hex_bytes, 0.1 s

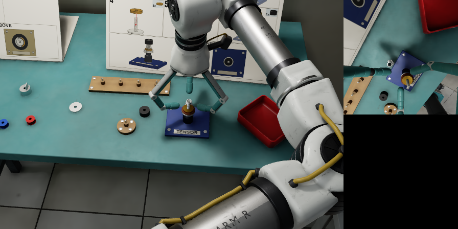R 29 713 581, 0 100 0, -8 0 -100, 46, tips 0 -29 168, 26 15 167, -25 14 167. Base. Camera 1622, -1 78 62, 100 1 0

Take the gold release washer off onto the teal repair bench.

80081080A800800800C6480080C7F37EA7F27F38167F27F3800800800
